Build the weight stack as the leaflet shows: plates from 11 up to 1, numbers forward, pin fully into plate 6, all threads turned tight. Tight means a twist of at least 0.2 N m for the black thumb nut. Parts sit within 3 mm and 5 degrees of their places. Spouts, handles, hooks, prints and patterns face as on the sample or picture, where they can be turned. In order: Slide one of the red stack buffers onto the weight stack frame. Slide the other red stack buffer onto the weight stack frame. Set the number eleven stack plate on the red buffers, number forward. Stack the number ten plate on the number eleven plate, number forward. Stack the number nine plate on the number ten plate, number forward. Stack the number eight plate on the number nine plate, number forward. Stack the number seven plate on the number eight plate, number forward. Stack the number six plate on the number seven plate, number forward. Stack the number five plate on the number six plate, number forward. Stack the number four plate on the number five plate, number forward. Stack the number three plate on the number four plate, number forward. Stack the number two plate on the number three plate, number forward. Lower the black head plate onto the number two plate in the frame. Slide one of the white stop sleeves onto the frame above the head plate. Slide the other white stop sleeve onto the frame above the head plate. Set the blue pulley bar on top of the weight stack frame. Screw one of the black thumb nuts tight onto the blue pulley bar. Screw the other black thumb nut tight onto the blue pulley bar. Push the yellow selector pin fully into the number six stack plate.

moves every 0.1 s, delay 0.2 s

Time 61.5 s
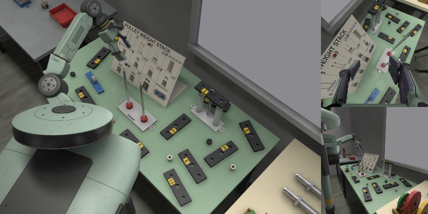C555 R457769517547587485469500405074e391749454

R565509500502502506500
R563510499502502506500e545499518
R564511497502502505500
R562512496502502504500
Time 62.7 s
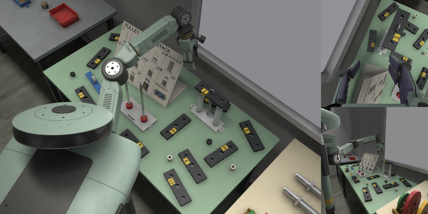C555 R536783512526596488460499408074e455749465

R548542493504504506500
R538549493504504507500
R523557495505504508500
R510562496505504508500
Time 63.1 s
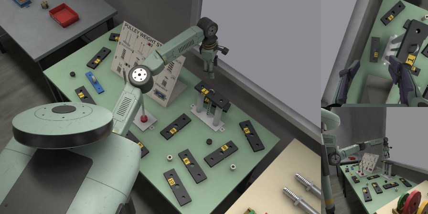C555 R558798508517598491455500411074e480757458

R499563498505503508500
R495561498505503507500
R494553499504502506500
R495540499502502504500
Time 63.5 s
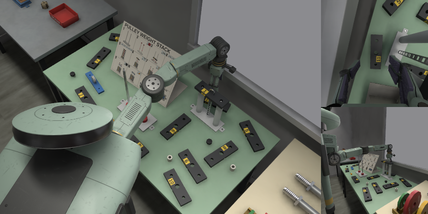C555 R561827506504600498450500413074e483768458

R497528499
R498518500
R499509500
hold
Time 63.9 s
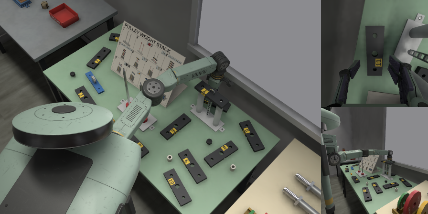C555 R560839506500600500449500414074e483774459

hold
hold
hold
R500510500
R501520500
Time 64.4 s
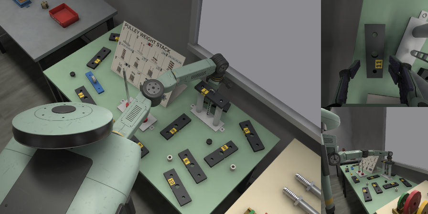C555 R559841506500600500449500414074e482774459

R501524499
R500520499501500500500
R499513500
R500506501
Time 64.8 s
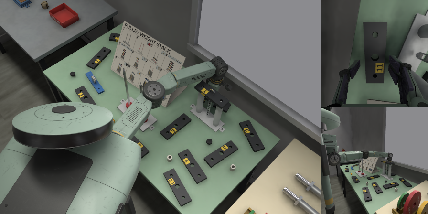C555 R560848506500600499449500414074e483778459

hold
R500501500
hold
R500500500500500500460
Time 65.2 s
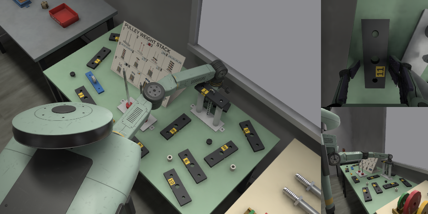C555 R560851506500600500449501414074e483779459

R500500500500500500460
R500500500500500500460
R500500500500500500460
R500500500500500500460
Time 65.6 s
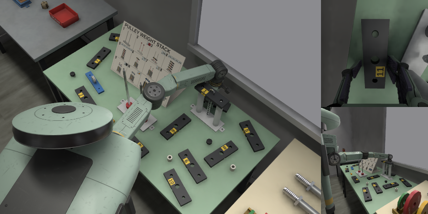C555 R560851506500600500449501414059e483779459

R500500500500500500490
R500500500500500500490
R500500500500500500490
hold
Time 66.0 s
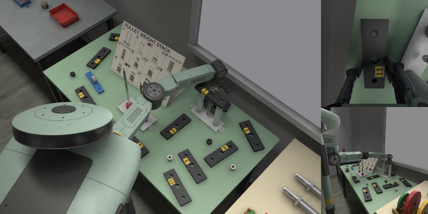C555 R560851506500600500449500414055e483779459

hold
hold
hold
R500490500
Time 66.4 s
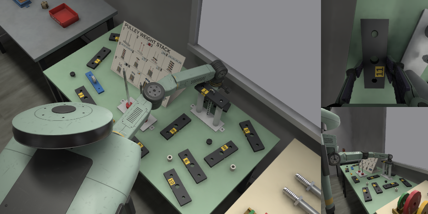C555 R560851506500600500449500414054e483779459

R500478500
R500461501
R500446502500501499500
R500437503500502500500
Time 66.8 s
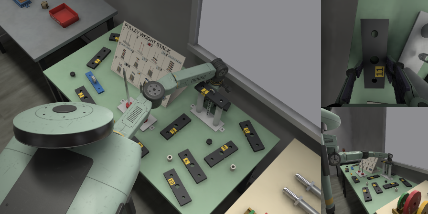C555 R559841506500600500449500414054e482775459

R500433503500503500500
R499432503500504500500
R497431503500504499500
R492431502500505499500
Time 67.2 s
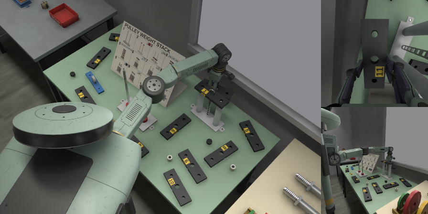C555 R559818507499600500445500416054e485764456

R485434501500505500500
R473440498500505500500
R461447494500505499500
R448462491500505499500
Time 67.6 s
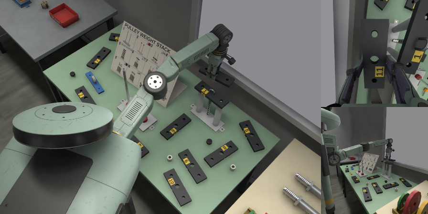C555 R554792508500600501439500421054e483751454

R440476488499505500500e421477519
R436495488499505500500e420485515
R437510490499504500500e425494510
R440523493498503500500e431504506
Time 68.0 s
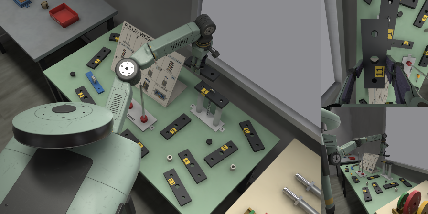C555 R530782504500600502433502426054e451741463

R443531495498502500500e436510503
R447538497499502500500e443515501
R451541498499502500500e448517498
R454542498e453518496
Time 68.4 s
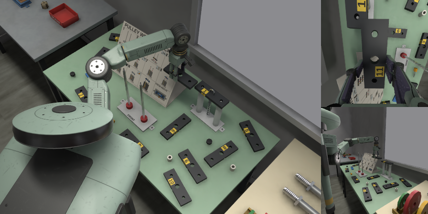C555 R507795502500600502430501428054e424744464

R456540498499501500500e457518494
R463533499e466516494
R471526499499501499500e473513494
R480517499499501499500e483509496
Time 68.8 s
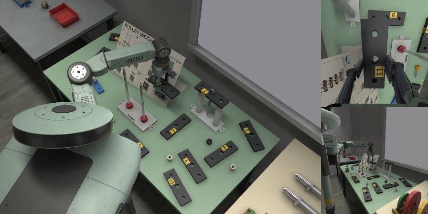C555 R487815501500600501429501430054e407752462

R487510499e489505497
R494503500e495501498
hold
R500496499
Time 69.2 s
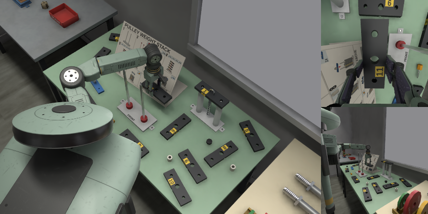C555 R483820501500600501428501430054e401755461

hold
hold
B500503500
B501508500
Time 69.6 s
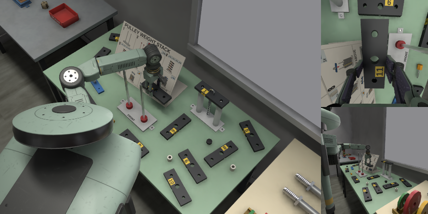C555 R483820501500600501428501430054e401755461

B503514500
B504519500
B505524499
B506529499
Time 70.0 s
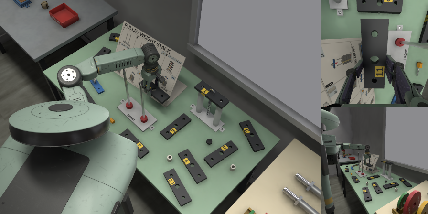C555 R478820504500600501428501430054e397755463

B506533499
B507537500
B508539499
B509542499
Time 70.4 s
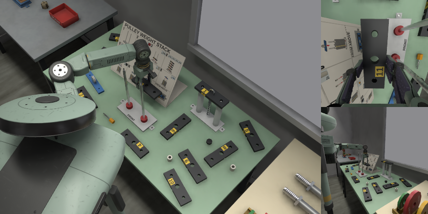C555 R467820511500600501428501430054e386755470

B509544499
B508544500
B508544499
B508544499
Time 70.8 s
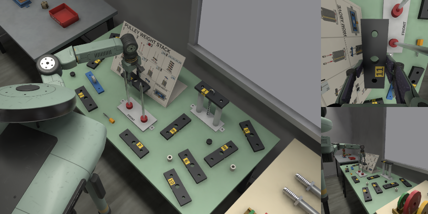C555 R452820520500600501428501430054e371755480

B508542499
B508540499
B508536499
B507534500
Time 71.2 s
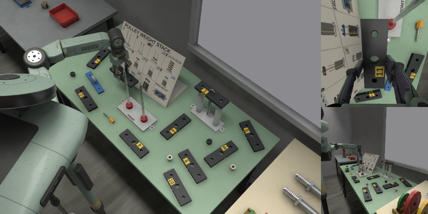C555 R437820530500600501428501431054e356755490

B506529500
B504525500
B504520499
B503514499
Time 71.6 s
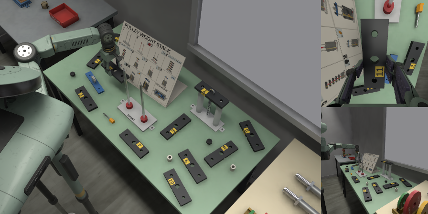C555 R426820537500600501428501431054e345755497

B502509500
hold
hold
hold
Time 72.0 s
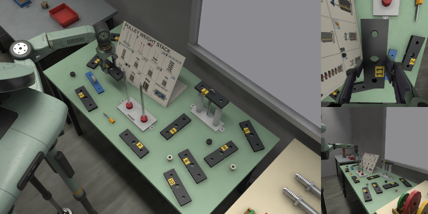C555 R423820539500600501428501431054e341755499

hold
hold
hold
R500494499
R500493499
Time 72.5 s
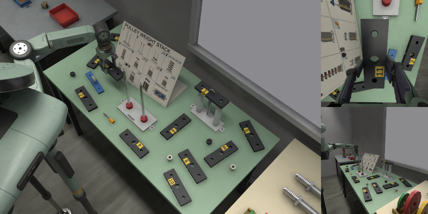C555 R423820539500600501428501431054e341755499

R501505500
R501521500
R500539500
R500546500
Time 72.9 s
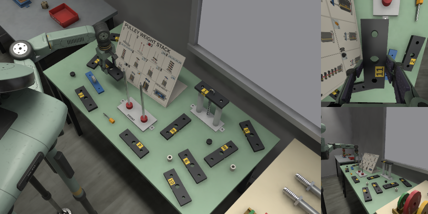C555 R423825539500600501428501431054e341757500

R500546499
R500538499
R500528499
R500521499
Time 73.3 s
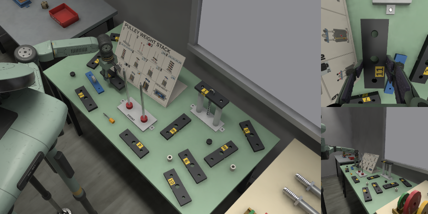C555 R423843539500600501428500431054e342766502

R500513499
R500506499
R500501500
hold
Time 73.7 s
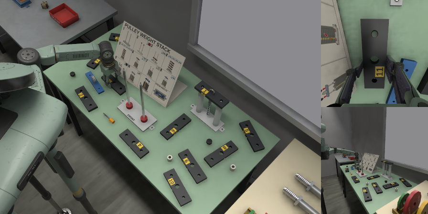C555 R423851539500600501428501431054e342770503

hold
R500502500500500500516
hold
hold
hold
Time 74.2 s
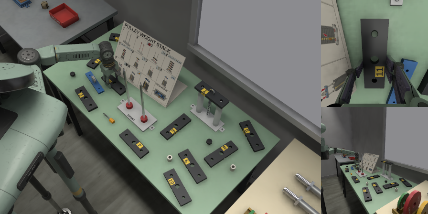C555 R423851539500600501428501431058e343770503

hold
hold
R500499500498500498500
R500497500494500495500
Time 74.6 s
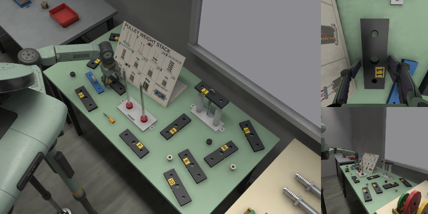C555 R423851539500600500428500431071e342770503

R499495500489500490500
R499493500484501485500
R499493501480500482500
R501494501476499481500
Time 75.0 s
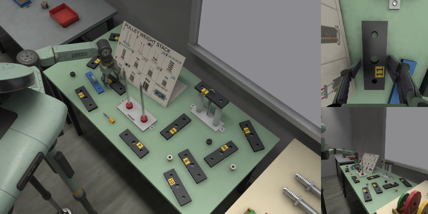C555 R423850539510599489428500431071e338776501

R501497500474499482500
R501499499474499482500
R501500499476499481500
R501501499479499479500
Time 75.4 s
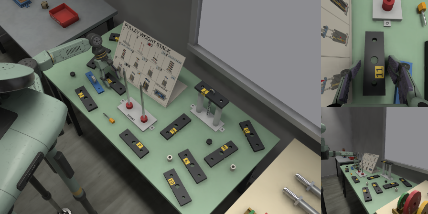C555 R423847539535583457428495431071e339790501

R501503499482499480500
R500504499486499483500
R501502499490499487500
R501501499494499491500
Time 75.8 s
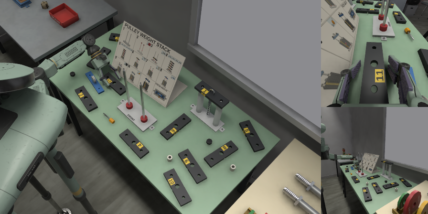C555 R423848539556555438427496431071e344803499

R500501499497500495500
R500501500499500498500
R500500500499500500460
R500500500500500500460
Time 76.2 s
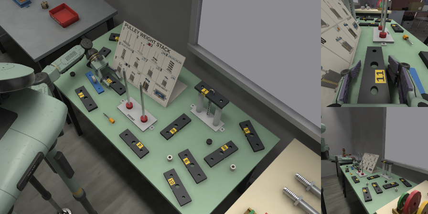C555 R423849538562543434428499431071e346807499

R500500500500500500460
R500501500500500500460
R501501500500500500460
R501501499500500500490
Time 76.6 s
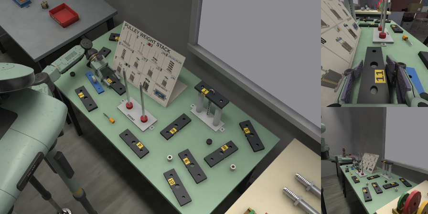C555 R423848539562542434428499431055e346807499

R501501499500500500490
R501501499500500500490
hold
hold
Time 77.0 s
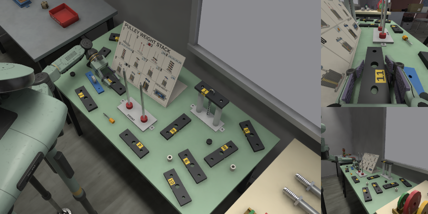C555 R423848539562542434428499431054e346807499

hold
hold
R501491499
R501479499
R503463499
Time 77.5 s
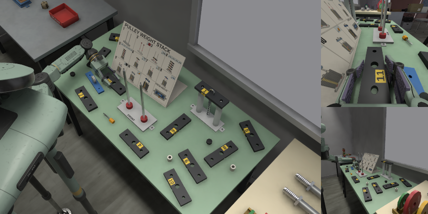C555 R423848539562542434428499431054e346807499

R504450498
R511443495
R517439491
R522439487e497475505
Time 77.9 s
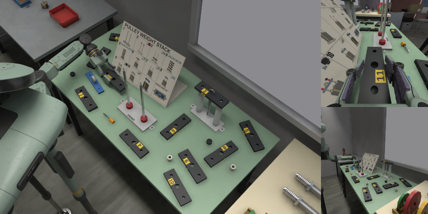C555 R425833538562543434428498431054e342800500

R524437485e499474505
R524440485e502475505
R525440484e504474505
R526440483e506473505
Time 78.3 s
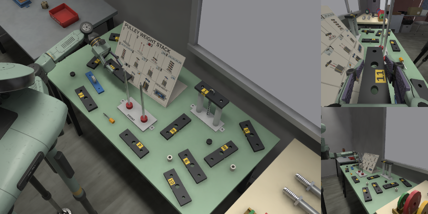C555 R436806531562543434428499431054e342790502

R525442482
R525443479
R524444474
R522448464e500475499
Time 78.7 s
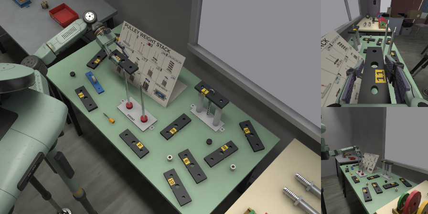C555 R445785525562543434428498431054e345778504

R518455456
R512468450
R507480448
R503492451
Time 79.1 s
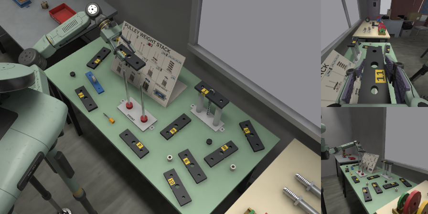C555 R454766509562543434428499431054e344769503

R501502462e486501494
R500508477
R499510490
R499507499
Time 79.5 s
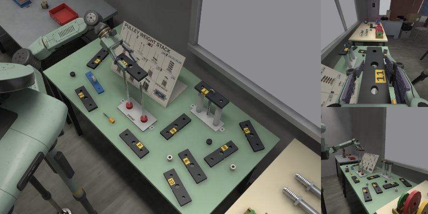C555 R456764489562543434428499431054e338769501

R499502501
hold
hold
R501504499
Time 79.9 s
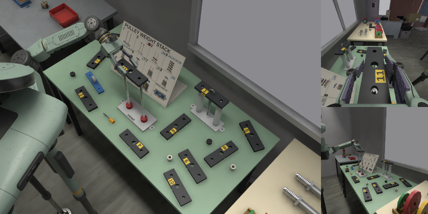C555 R456767489562543434428499431054e338770501

R502510498
R502513499
R500513500
R499513500
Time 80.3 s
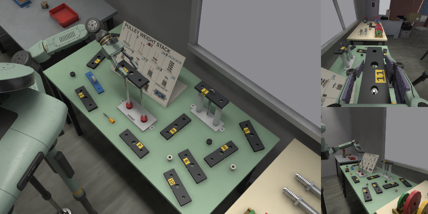C555 R457771488562543434428499431054e338773501

R499515500
R499523500
R499533500e494517497
R499540500
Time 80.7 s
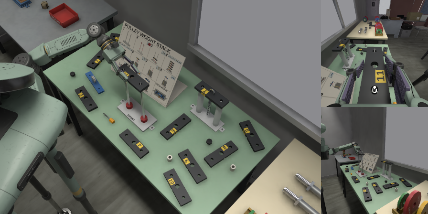C555 R457779488562542434428499431054e337778500

R499545500
R499547501
R499547500
R499548500e498523495
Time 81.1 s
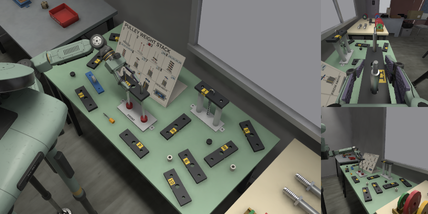C555 R457798488562542434428499431054e335788499

R499547500e497522494
R499547500e499523494
R499546500e501524494
R499545501e502523494
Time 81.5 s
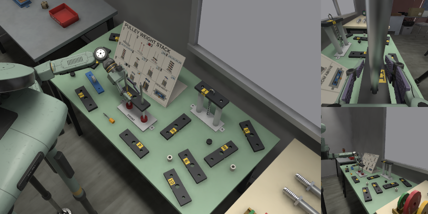C555 R457819488562542434428499431054e334798496

R499541500e502521494
R499530500e503515496
R499520500
R499512500
